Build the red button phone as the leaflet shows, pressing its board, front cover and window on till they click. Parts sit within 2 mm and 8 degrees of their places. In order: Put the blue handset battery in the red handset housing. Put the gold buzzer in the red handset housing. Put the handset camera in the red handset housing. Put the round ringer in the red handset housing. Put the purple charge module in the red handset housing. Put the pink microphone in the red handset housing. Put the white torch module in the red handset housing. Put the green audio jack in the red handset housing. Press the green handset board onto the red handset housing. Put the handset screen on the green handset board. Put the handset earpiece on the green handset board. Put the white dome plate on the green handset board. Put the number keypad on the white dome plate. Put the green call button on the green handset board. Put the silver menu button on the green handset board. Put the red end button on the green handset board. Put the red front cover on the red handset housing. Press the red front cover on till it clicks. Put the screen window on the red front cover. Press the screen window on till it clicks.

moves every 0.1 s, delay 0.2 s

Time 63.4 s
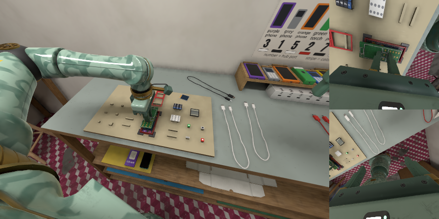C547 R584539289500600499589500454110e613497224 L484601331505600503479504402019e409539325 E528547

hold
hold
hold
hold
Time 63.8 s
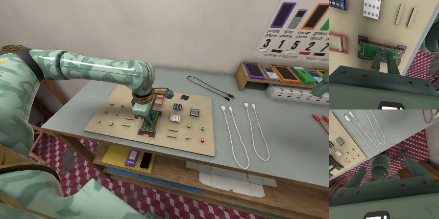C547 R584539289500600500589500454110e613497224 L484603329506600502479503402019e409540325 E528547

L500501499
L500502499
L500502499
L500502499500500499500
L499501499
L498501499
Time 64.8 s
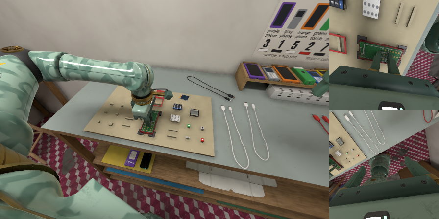C547 R584539289500600500589500454110e613497224 L484604329507600502479503402019e408540325 E528547

L499501499499500504500
L499501499500500504500
L500502500
L500504500
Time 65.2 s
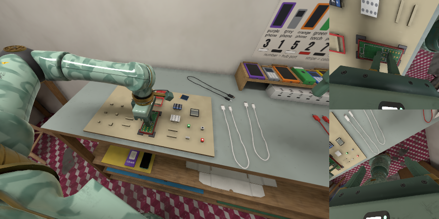C547 R584539289500600500589500454110e613497224 L484604329503600502479502402019e410540326 E528547

L500505500
L500507500499500500500
L500508500
L500509500
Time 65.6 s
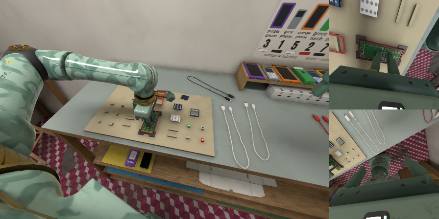C547 R584539289500600500589500454110e613497224 L484605329501600502479502402019e412540327 E528547

hold
hold
hold
L500504500
L500500500500500500504
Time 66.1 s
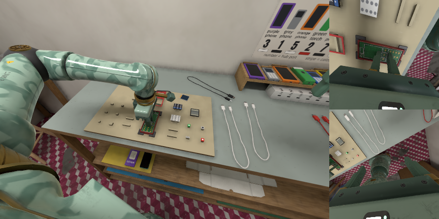C547 R584539289500600500589500454110e613497224 L484605329501600502479502402019e412540327 E528547

L500499500
hold
hold
hold
L500493499
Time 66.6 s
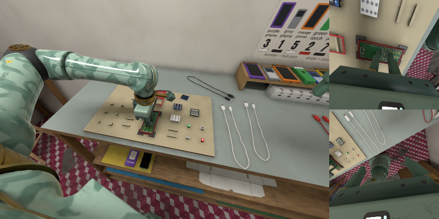C547 R584538289500600500589500454110e613497224 L484605329501600501479502402023e412540327 E528547

L501488500500501500528
L505490505500507500500
L511495512500515500500
L518496519500523500500
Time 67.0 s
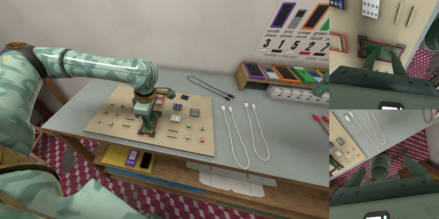C547 R584538289500600500589500454110e613497224 L485602329501600502477502403051e412539327 E528547

L524496524500530500500
L527497527500534500500
L527498528500535500500e530503509
L528499528501535500500
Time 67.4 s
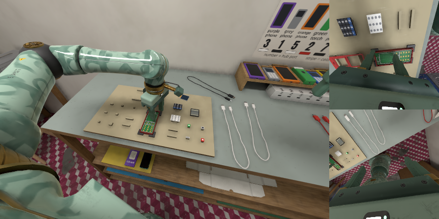C547 R584539289500600500589500454110e613497224 L495600340500600500436500423051e423540331 E528547

L528499529501536499500
L528499529501536499500
L528500529501536499500
L528500529502536499500
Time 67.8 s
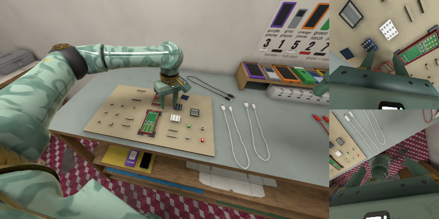C547 R584538289500600500589500454110e613497224 L505599351500600499408500461051e433541333 E528547

L528500529502535500500
L527502527502533500500
L524504524502530499500
L518505519501523499500
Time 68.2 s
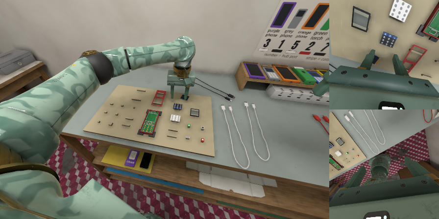C547 R584538289500600500589500454110e613497224 L518599364499600500401499514051e450546333 E528547

L511505513501516500500
L506505507502508500500
L502504502
L500502500501500499500
